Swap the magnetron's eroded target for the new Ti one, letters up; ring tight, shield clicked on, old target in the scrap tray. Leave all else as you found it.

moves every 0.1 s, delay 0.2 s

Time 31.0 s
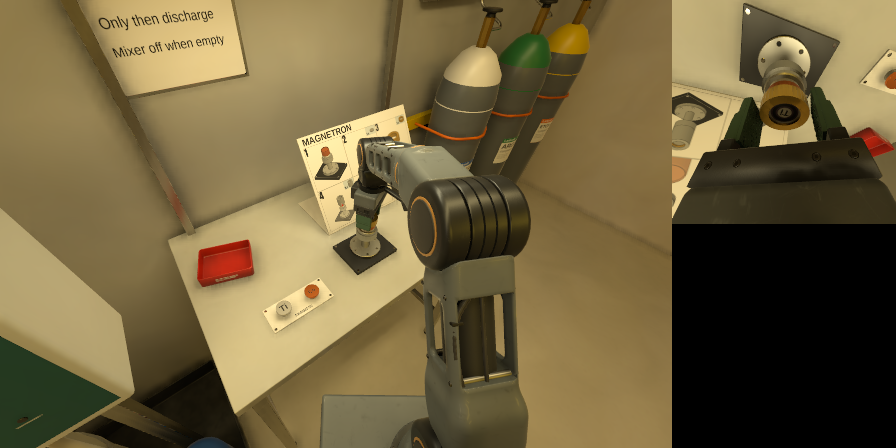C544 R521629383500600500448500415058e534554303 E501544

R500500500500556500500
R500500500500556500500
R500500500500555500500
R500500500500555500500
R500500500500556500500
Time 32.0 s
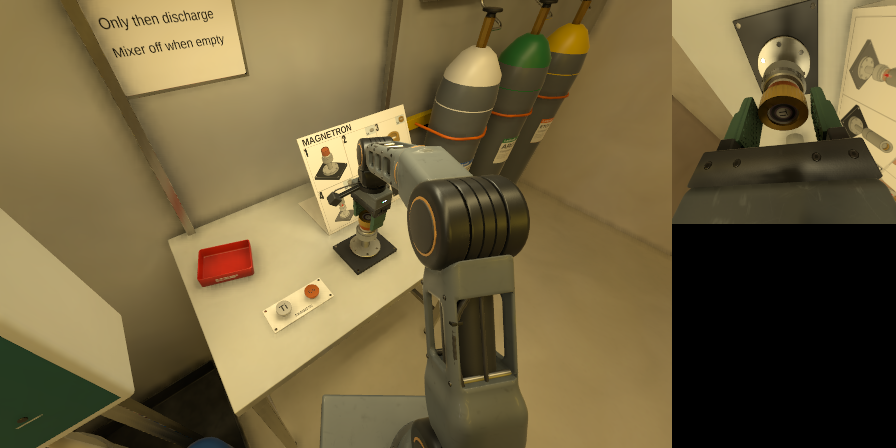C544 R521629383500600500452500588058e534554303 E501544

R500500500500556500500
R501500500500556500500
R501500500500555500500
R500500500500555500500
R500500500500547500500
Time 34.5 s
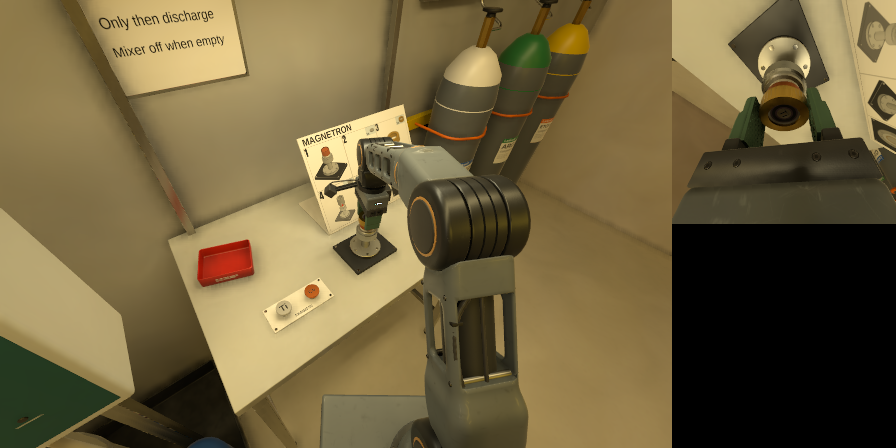C544 R521629383500600500466500594050e534553303 E501544

R501499500500444500500
R501499501500443500500
R500499501500444500500
R500499501500445500500
R500499501500444500500
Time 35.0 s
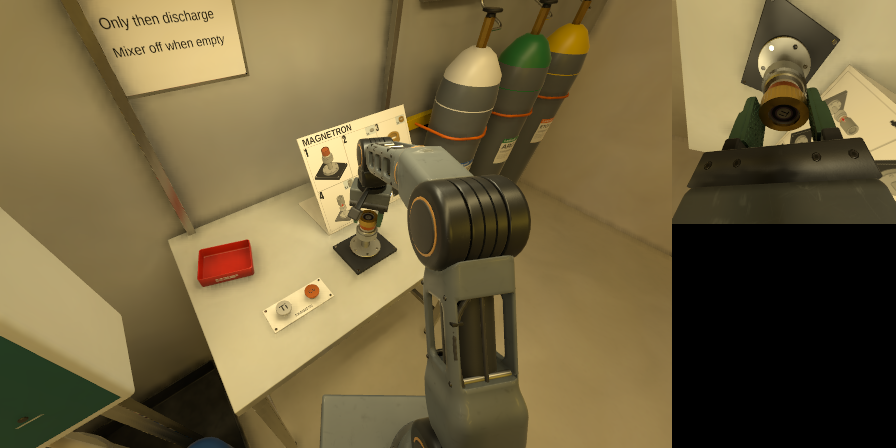C544 R521629383500600500402500518050e534553303 E501544

R500499501500444500500
R500499501499444500500
R500499501499444500500
R500498501500444501500
R500498500500444501500
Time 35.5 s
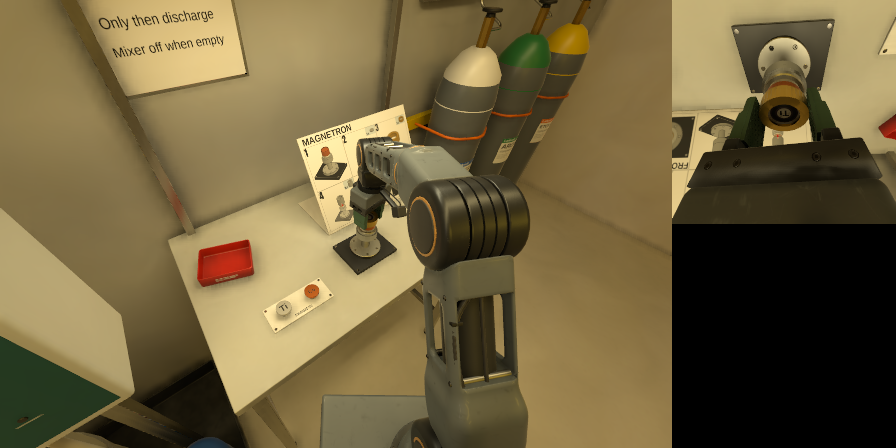C544 R521629383501600500435500424050e534554303 E501544

R500498500499443501500
R500498500499444500500
R500498500500444500500
R500498500500444500500
R500498500500443500500
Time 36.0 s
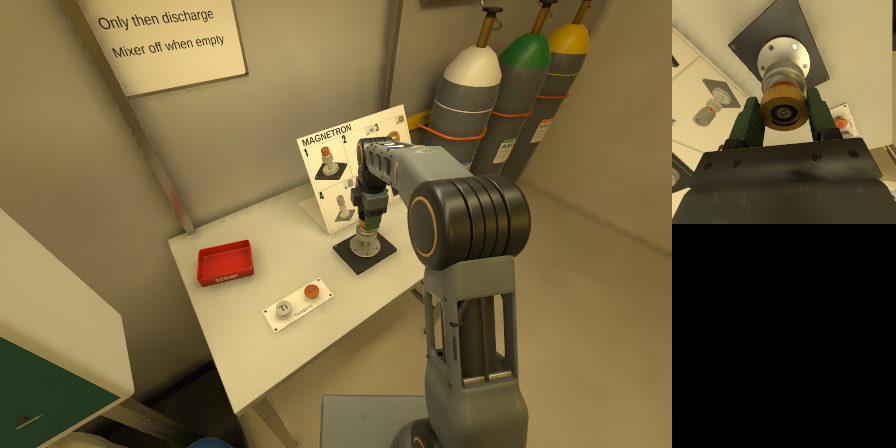C544 R521629383500600500533500405050e534553303 E501544

R500498500500444500500
R500498500500445500500
R500498500500453500500
R500498500500474500500
hold
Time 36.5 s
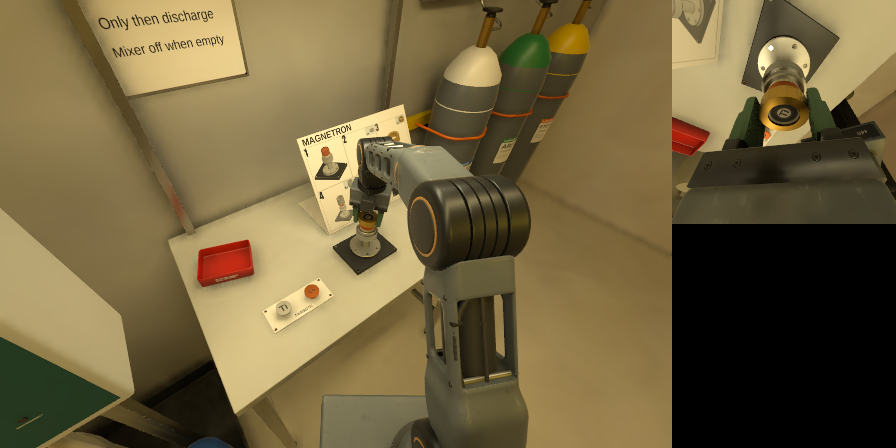C544 R521629383500600500598500479050e534553303 E501544

hold
R500498500500500500510
R500498500500500500508
hold
hold
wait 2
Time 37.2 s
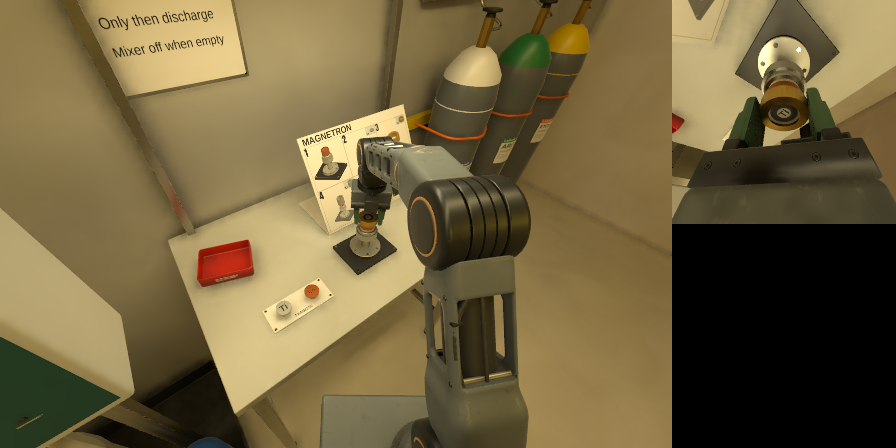C544 R521629383500600500600500494052e534553303 E501544

R500501500499501500500
R501501500499519500500
R501500500500541500500
R500500500500553500500
R500500500500556500500
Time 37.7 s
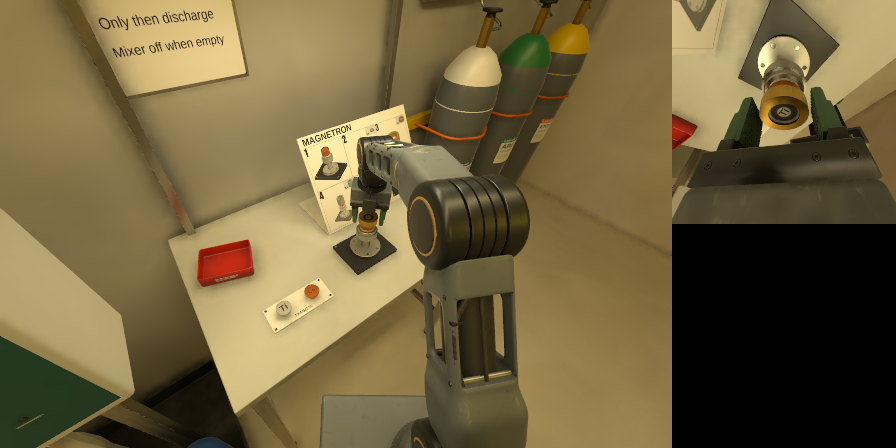C544 R522629383500600500597500474058e534554303 E501544

R500501500500555499500
R500500500500556499500
R500500500500556500500
R500500500500556500500
R500500500500556500500
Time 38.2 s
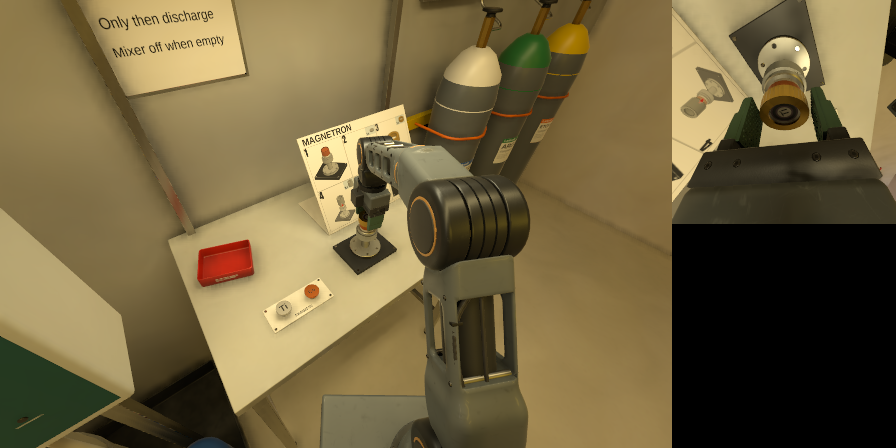C544 R521629383500600500528500404058e534554303 E501544

R500500500500555500500
R500500500500556500500
R500500500500557500500
R500500500500556500500
R500500499499555500500
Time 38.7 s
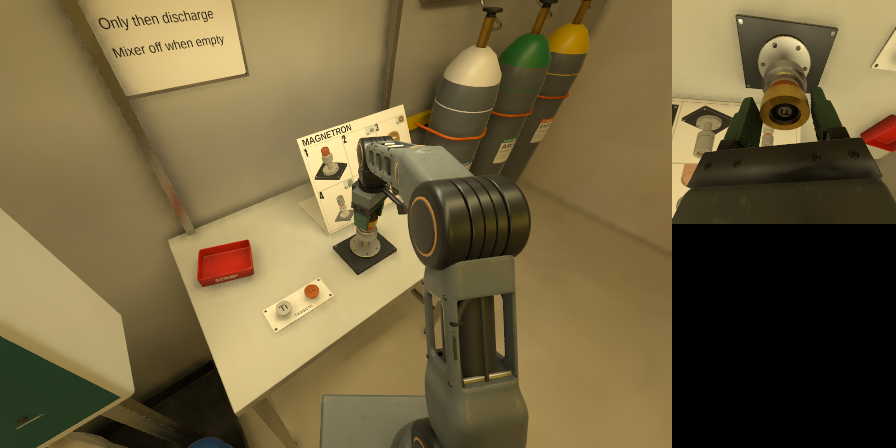C544 R521629383500600500431500428058e534554303 E501544

R500500500499556500500
R500500500500556499500
R500500500500556499500
R500500500500555500500
R500500500500555500500
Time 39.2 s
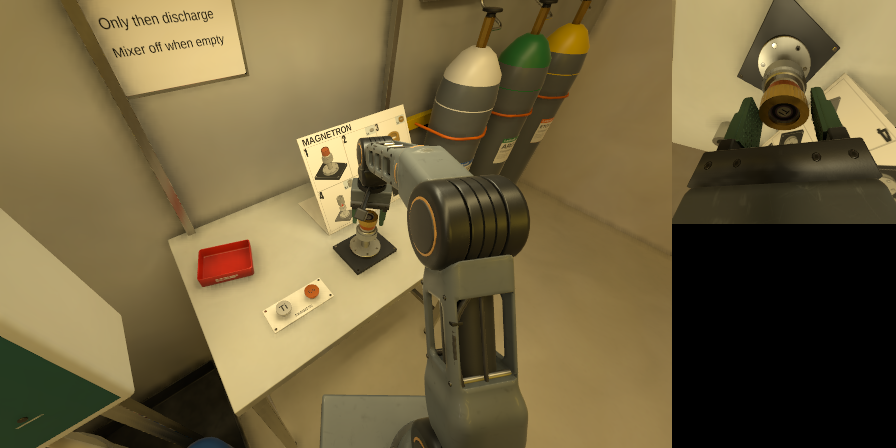C544 R521629383501600500403501524058e534554303 E501544

R500500500500556500500
R500500500500556500500
R501500500500555500500
R501500500500556500500
R500500500500555499500
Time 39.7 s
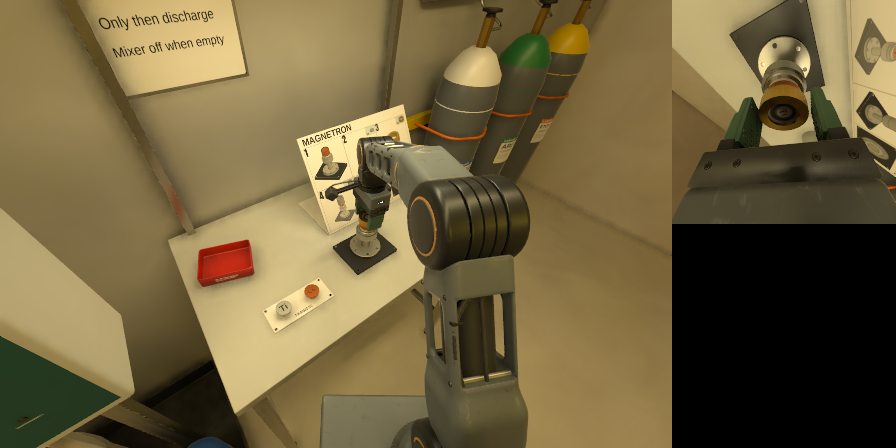C544 R521629383500600500471500596058e534554303 E501544

R500500500500556499500
R500500500500556500500
R500500500500556500500
R500500500500554500500
R500500500500537500500
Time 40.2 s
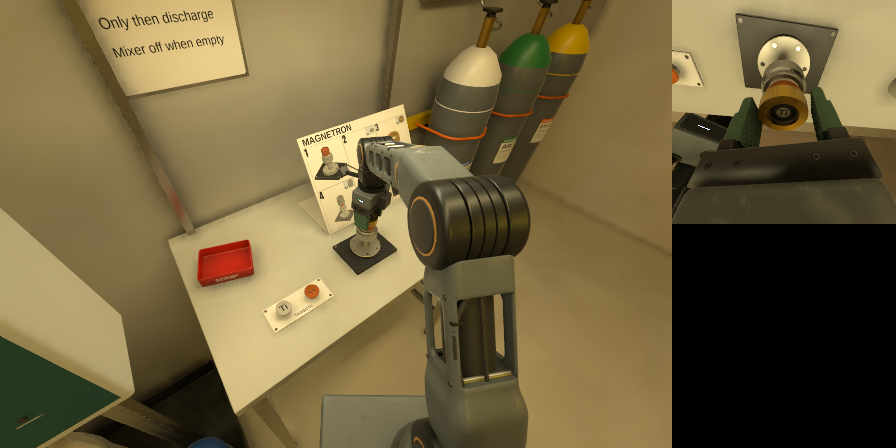C544 R522629383500600500568500574058e534554303 E501544

R500500500500515500500
hold
R500500500500500500484
hold
hold
hold
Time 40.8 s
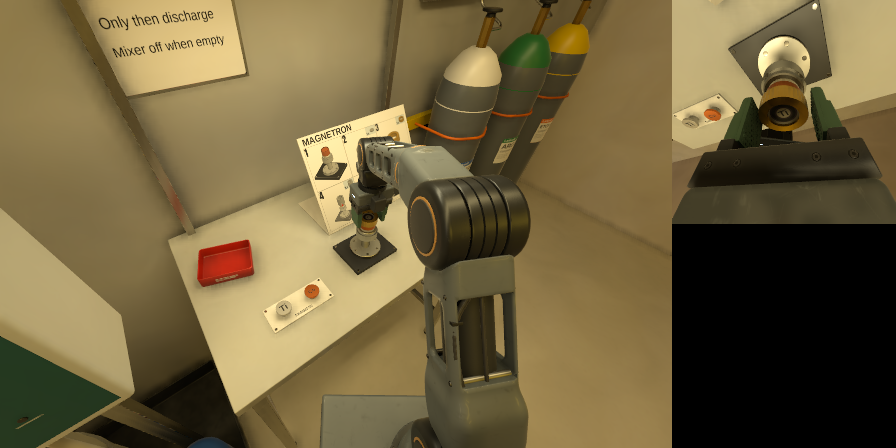C544 R521629383500600500593500538058e534554303 E501544

hold
hold
R500500500500498499500
R500500500500481499500
R500500500500459500500
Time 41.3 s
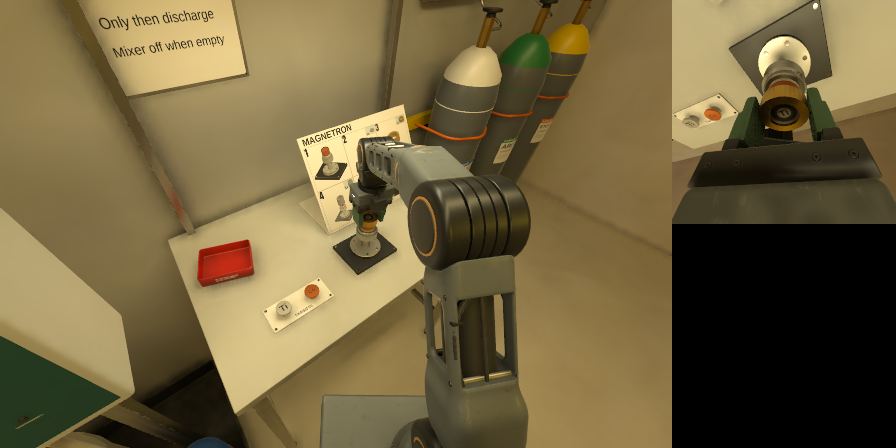C544 R521629383500600500593501538050e534554303 E501544

R500500500500448500500
R500500500500446500500
R500499500500444501500
R500499500500444501500
R500499500500444501500
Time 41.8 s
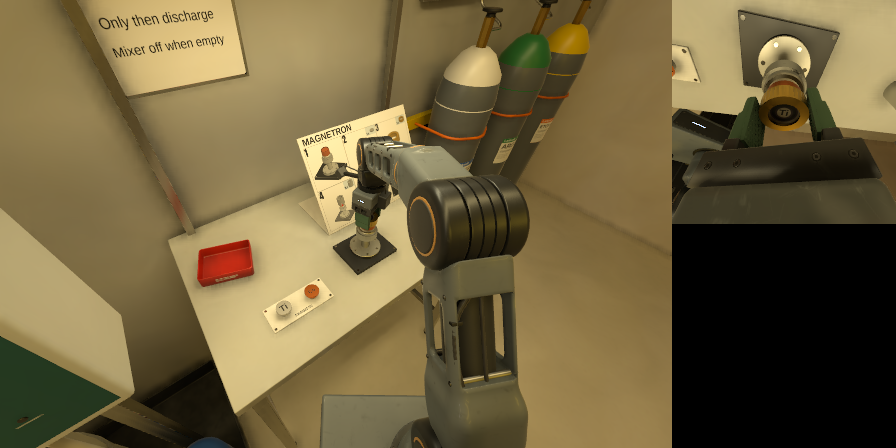C544 R521629383500600499546500589050e534554303 E501544

R500499500500444501500
R500499500500445501500
R501499500500444501500
R501499500500444500500
R500499500500445501500
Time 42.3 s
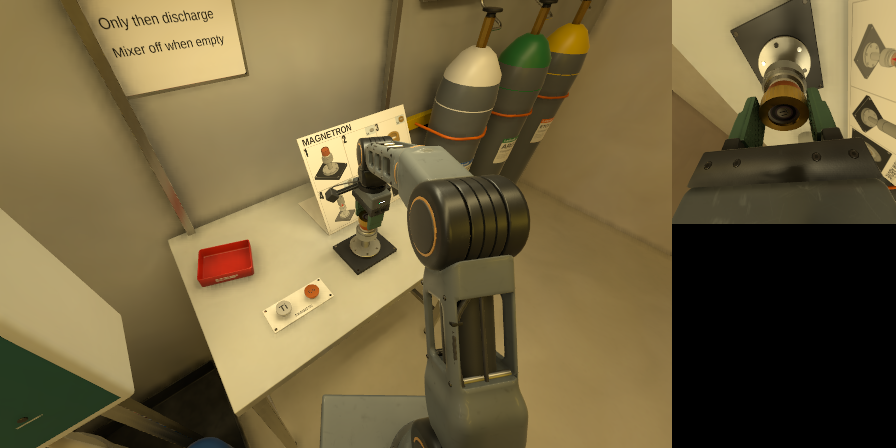C544 R521629383500600500447501585050e534554303 E501544

R500499500500444501500
R500499500500444501500
R500499500500444501500
R500499500500444501500
R500499500500444501500
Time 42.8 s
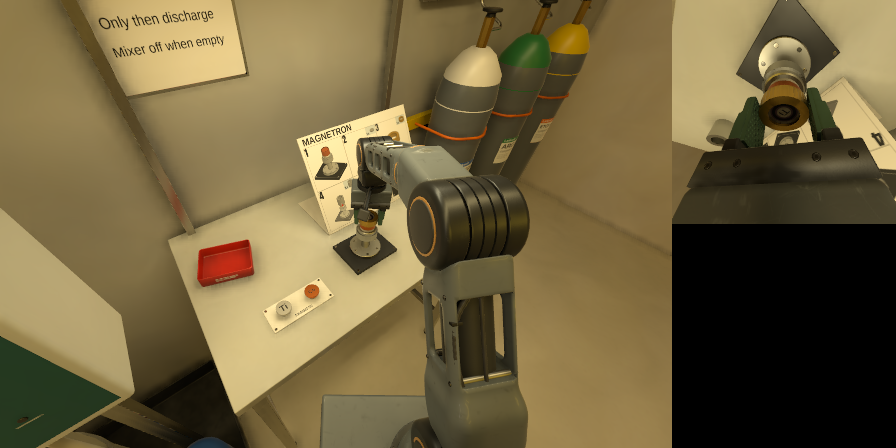C544 R521629383501600499400501497050e534554303 E501544

R500499500500444501500
R500499500500443501500
R500499500499444501500
R500499500499444501500
R500499500499444501500
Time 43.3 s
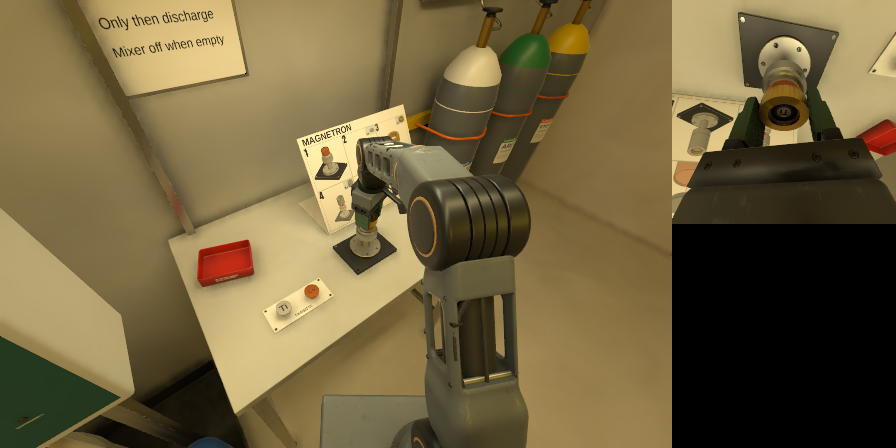C544 R521629383501600501452501412050e534553303 E501544

R500499500499443500500
R500499500499444500500
R500498500499444500500
R500498500499444500500
R500498500500444500500
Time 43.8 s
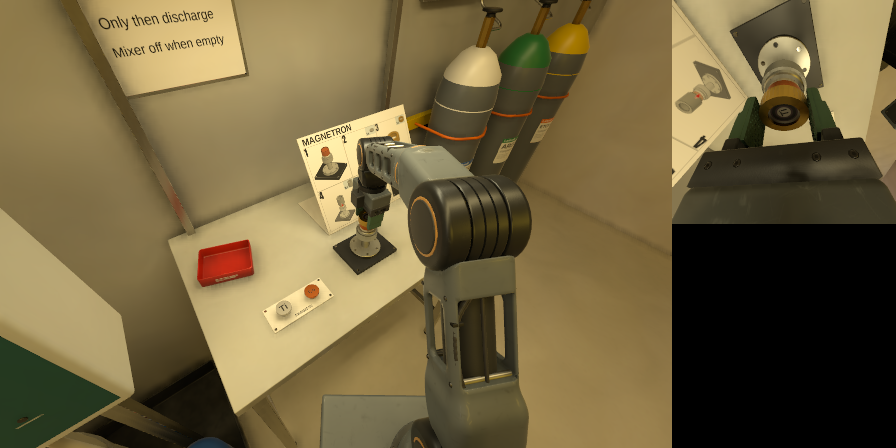C544 R521629383500600500552500415050e534553303 E501544

R501498500500445500500
R500498500500463500500
R500498500500485500500
hold
hold
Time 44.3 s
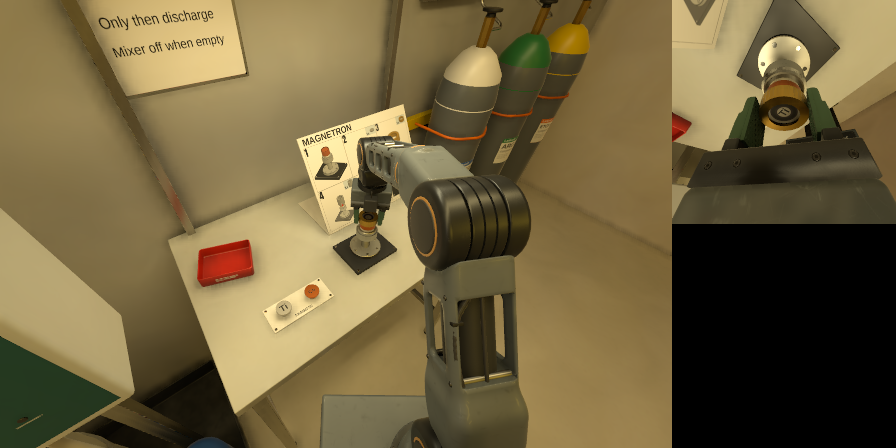C544 R521629383500600500600500491050e534553303 E501544

R500500500
hold
hold
hold
R500500500500500500510
R500500500500500500508
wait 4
R500500500500504500500
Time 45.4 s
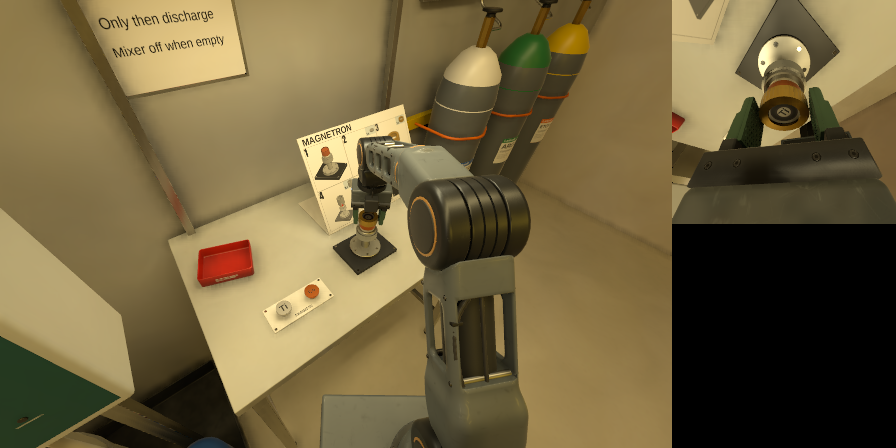C544 R521629383500600500600500493058e534554303 E501544

R500499500500521500500
R501499500500538500500
R501499500500546499500
R500500500500547499500
R499500500500547500500
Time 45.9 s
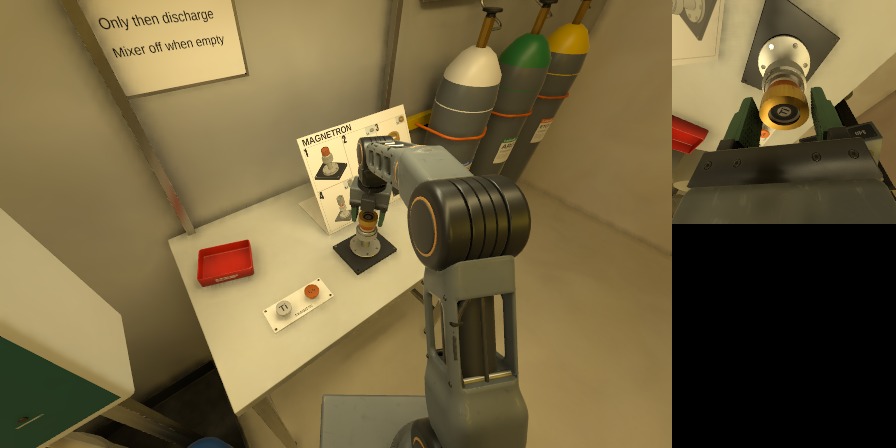C544 R521629383500600500593500465058e534553303 E501544

R500501500500547500500
R501500500500547500500
R500500500500548500500
R500500500500548500500
R500501500500543500483
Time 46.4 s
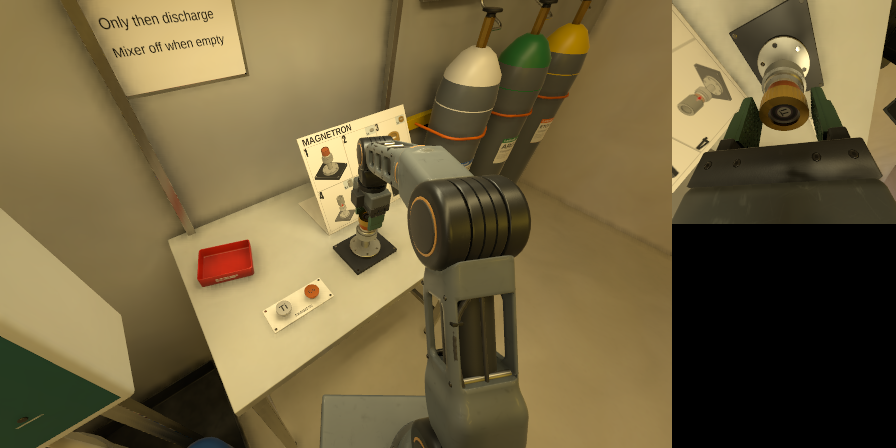C544 R521629383500600500532500405058e534553303 E501544

R500501500500526500500
R500500500
hold
hold
hold
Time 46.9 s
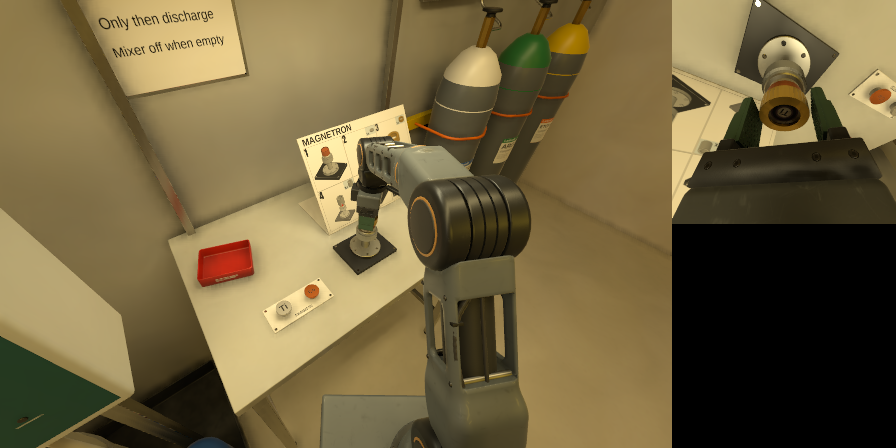C544 R521629383500600500475500403058e534553303 E501544

hold
hold
R500500500500496500500
R500500500500479500500
R500500500500462500500
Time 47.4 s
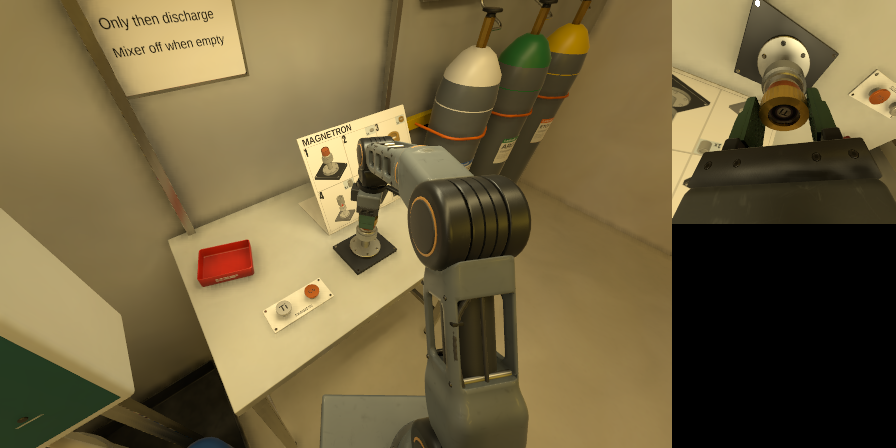C544 R521629383500600500475500403050e534553303 E501544

R500499500500454500500
R500499500500455500500
R500499500500455500500
R500499500500453500500
R500499500500453500500
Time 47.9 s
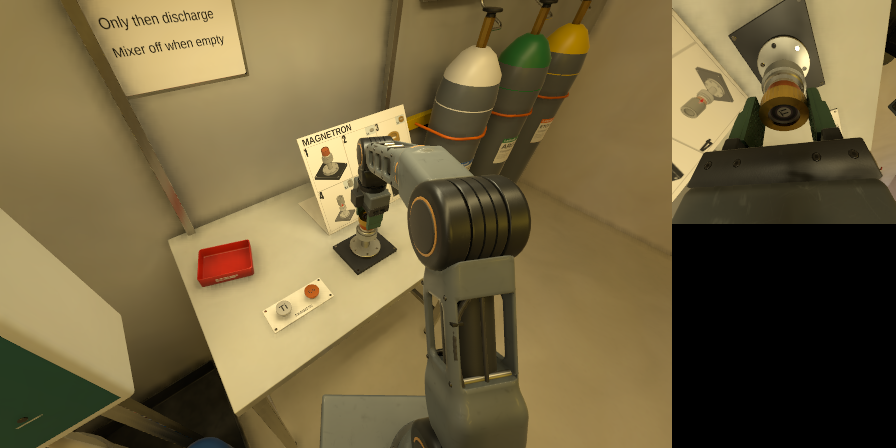C544 R521629383500600500545500411050e534553303 E501544

R500499500500453500500
R500499500500453500500
R500498500500459501500
R500497500500475501500
R501496500500491500500
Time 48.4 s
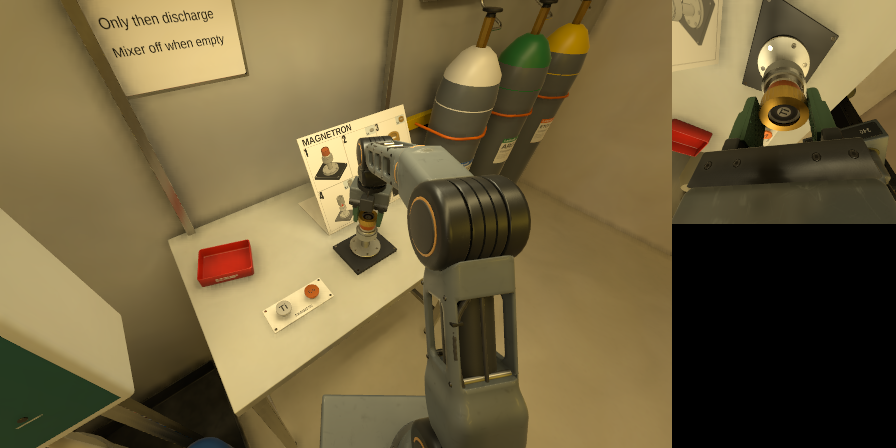C544 R521629383500600500597500476050e534553303 E501544

hold
hold
R500499500
R500492500
R501483501500501500500
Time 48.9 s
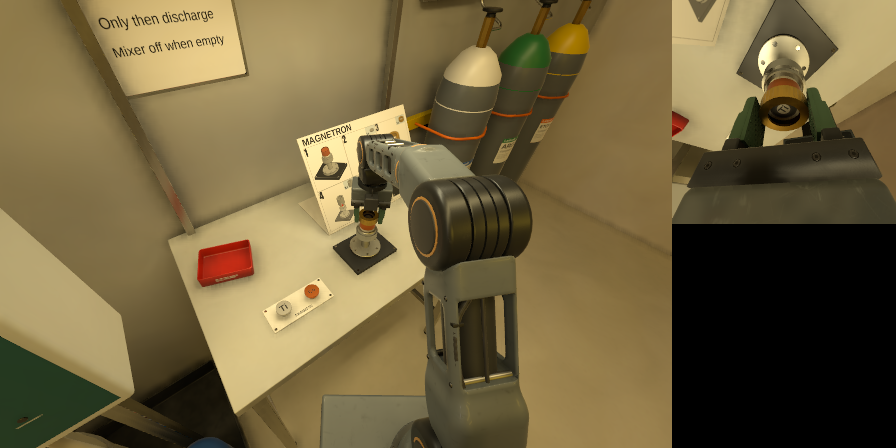C544 R521628383500600500600500491050e534553302 E501544

R508479504500504500500
R517481509500507500500
R529491516500513500500
R539500522500518500500
R543505525500519500500
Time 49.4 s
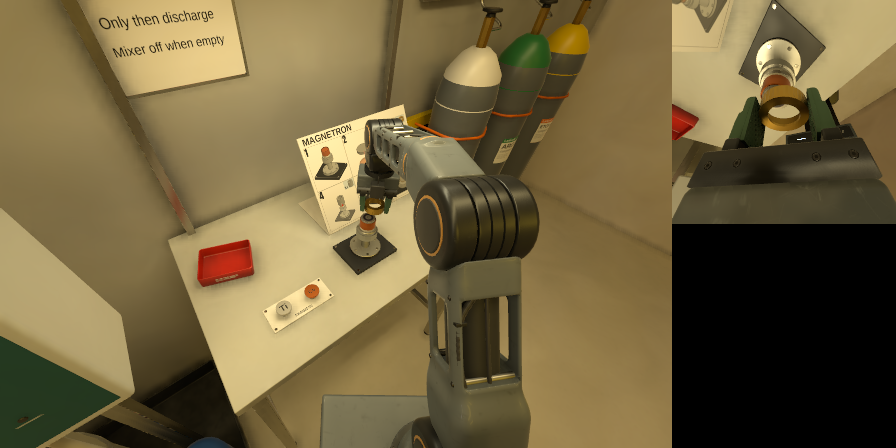C544 R526619386500600500599500483050e536553302 E501544

R544508525500519500500
R540517522500518500500
R535527520500516499500
R525537514500511499500
R515546509501507500500
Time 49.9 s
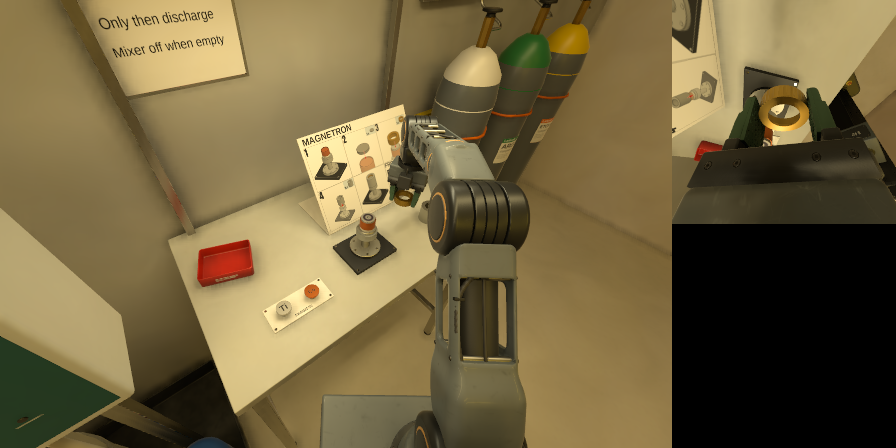C544 R549625398499600499587500450050e544562313 E501544

R506550504501503500500
R501548501
R499542499
R499533499
R500521499
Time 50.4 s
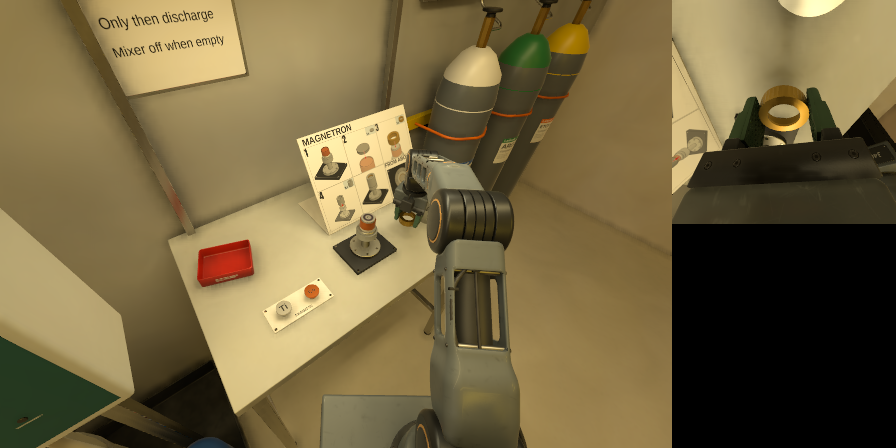C544 R554650401500600500582500443050e547571321 E501544

R500513500
R500508500
R500507500
R500504500
hold
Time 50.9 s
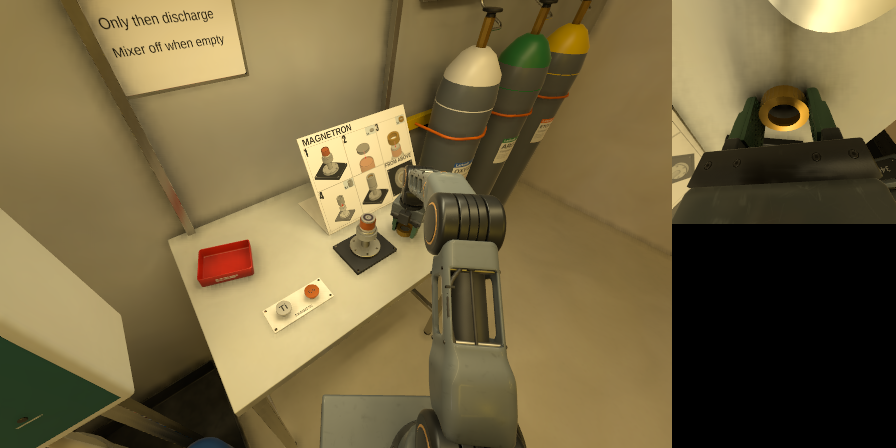C544 R554659401500600500582500443050e547575323 E501544

R500501500
hold
R500501500500500500510
R500501500500500500503
R500500500500500500516
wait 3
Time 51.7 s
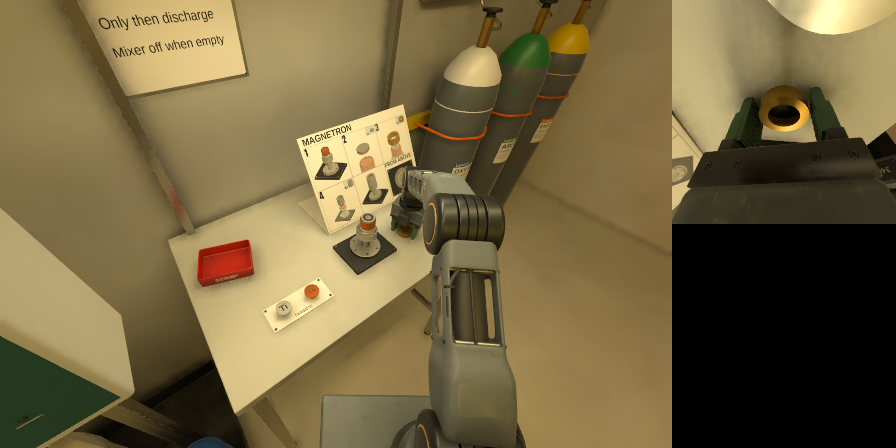C544 R554660401500600500582500443057e547576324 E501544

hold
hold
R500498500
R500490500
R500480500501500500500
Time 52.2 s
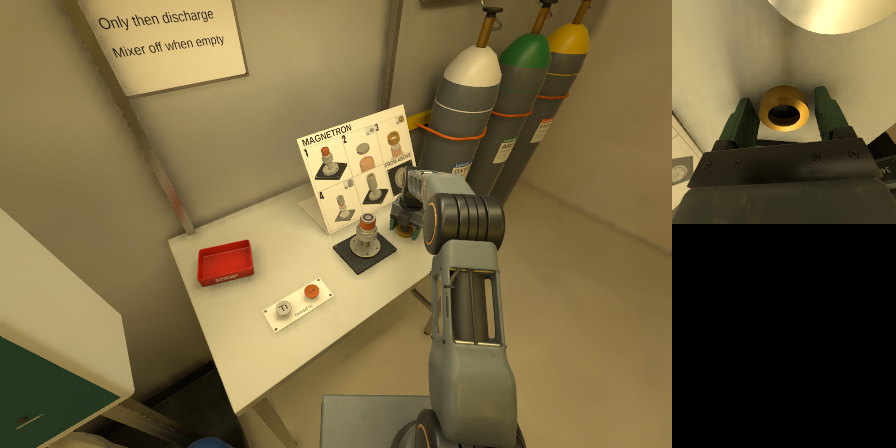C544 R554660401500600500582500443066e547576324 E501544

R501466501505500497500
R502454502509500494500
R501446502512500491500
R500446501513500490500
R496448499514499490500
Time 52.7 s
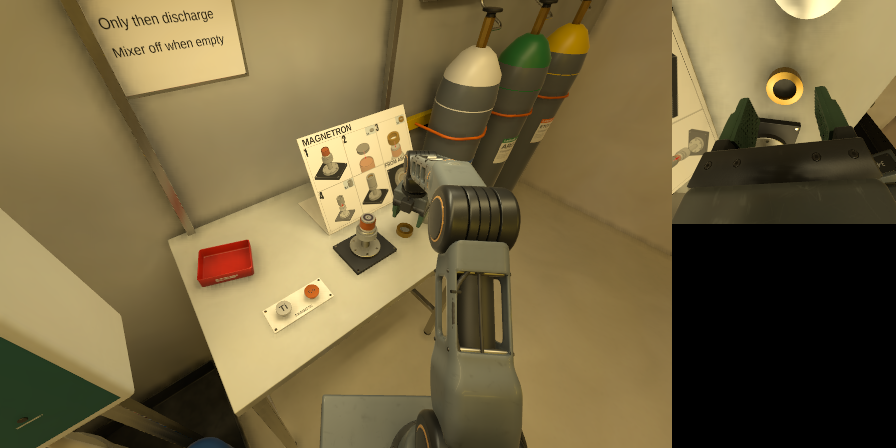C544 R555643402506599509582500443066e546568318 E501544

R490455495515497490490
R479465491516495490500
R470476486515494490500
R463489481514492491500
R458497478514491492500
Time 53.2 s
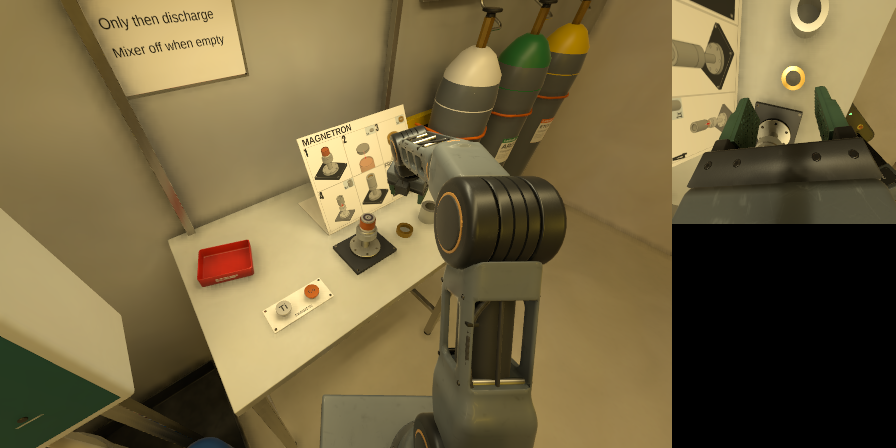C544 R548619399523590537585500447065e541552301 E501544

R457501477514491493500
R458502479513491494500
R468502484510493496500
R479501489506495497500
R490501495503497499500
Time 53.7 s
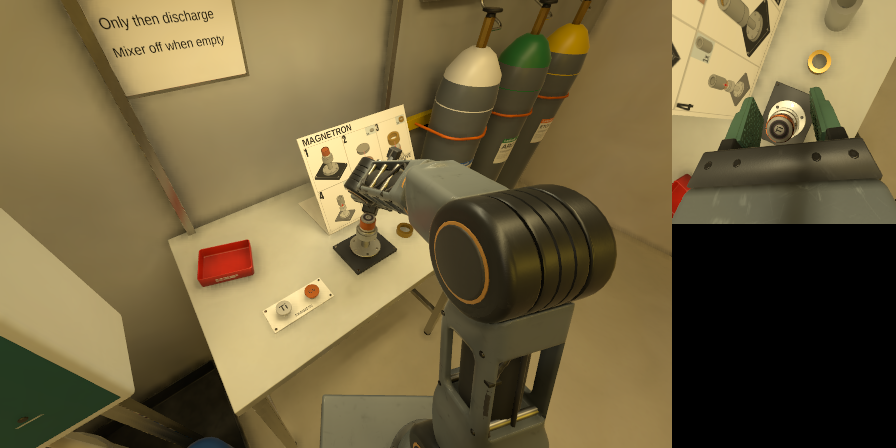C544 R526618388526574562592500462056e535544284 E501544

hold
hold
hold
R500505500500501500494
R500510500
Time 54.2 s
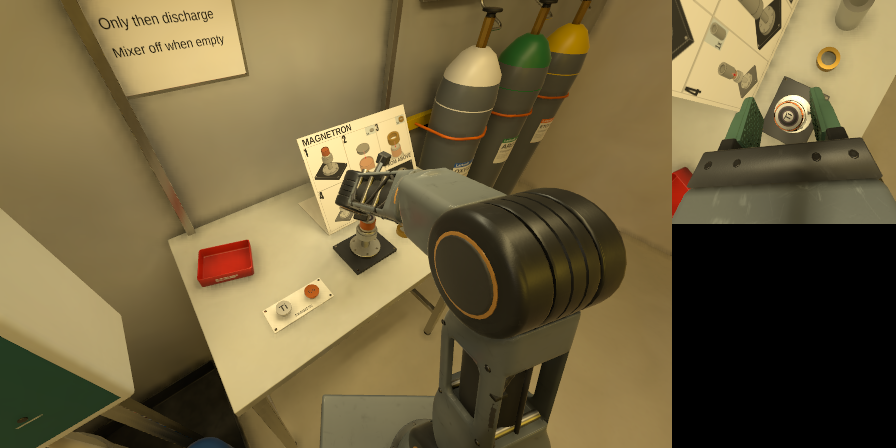C544 R522618386525571566594500465056e534543281 E501544

R500511501
R500509501
R501508500
R501506500
R500503500
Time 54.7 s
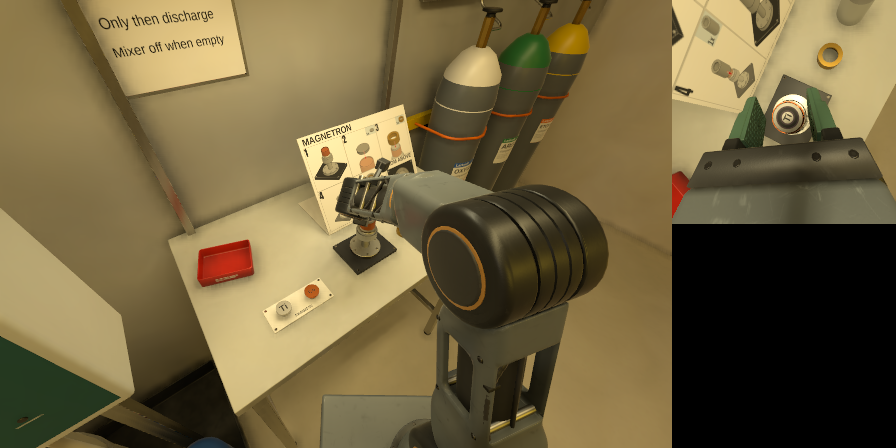C544 R522623386525571566593500464050e533544284 E501544

hold
hold
R500500500500500500479
hold
hold
hold
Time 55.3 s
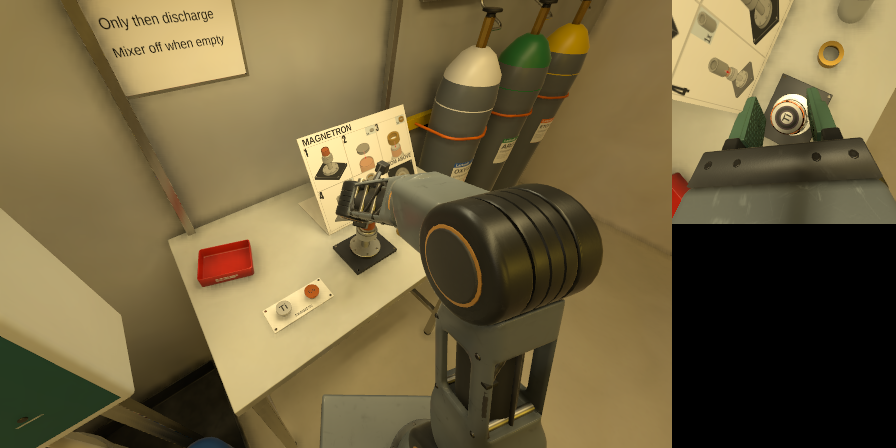C544 R522624386525571566593500464049e533544284 E501544

hold
hold
R501500500500500500492
hold
R500500500
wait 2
R499491500
R496483499500499500500
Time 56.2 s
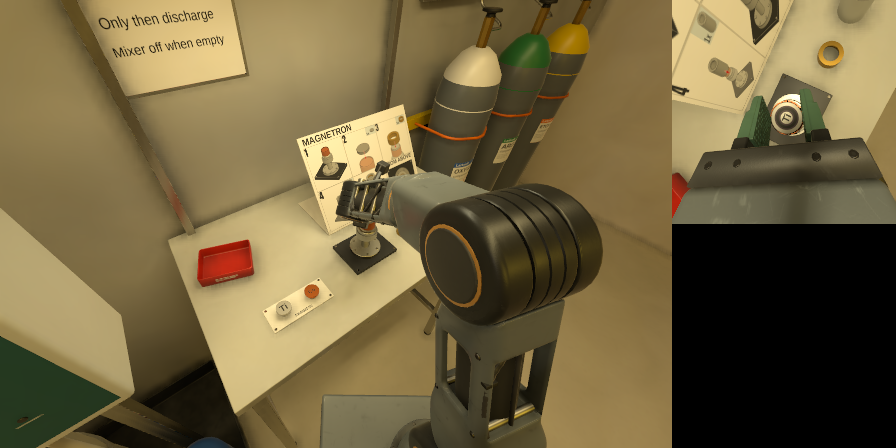C544 R522624386525571566593500464036e533544284 E501544

R484481497500496500500
R469487496500492500500
R455493495500489500500
R447498493500487500500
R445501492500486500500
